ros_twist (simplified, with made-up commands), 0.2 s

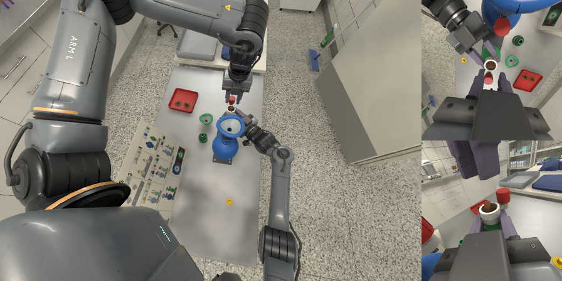R 516 273 923, 6 99 -14, 100 -6 0, 38. L 514 276 1018, -1 0 -100, -67 74 1, 32. Base. Head 49 67. Camera 198 44 1508, 25 29 -92, 76 -65 0

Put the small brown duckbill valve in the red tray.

right_twist: {linear: {x: 0.000, y: 0.000, z: 0.000}, angular: {x: 0.00, y: 0.00, z: 0.00}}
right_gripper: {position: 0.000}
left_twist: {linear: {x: 0.004, y: -0.006, z: -0.068}, angular: {x: -0.03, y: -0.02, z: -0.10}}
left_gripper: {position: 0.032}
cmd_vel: {linear: {x: 0.000, y: 0.000}, angular: {z: 0.00}}
head: {pan: 0.00, tilt: 0.00}
